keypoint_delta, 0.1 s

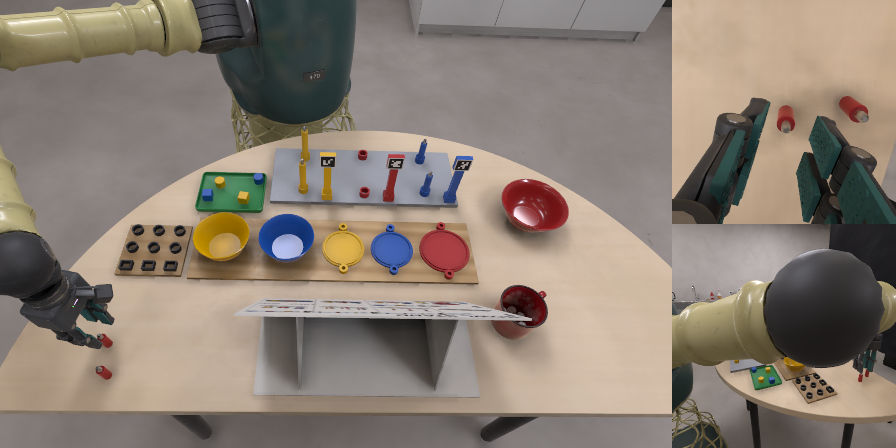R -414 748 298, 0 100 1, -17 1 -98, 34. Camera 827, 3 81 58, 100 -4 0

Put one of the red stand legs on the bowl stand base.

R500505500501501499501501499
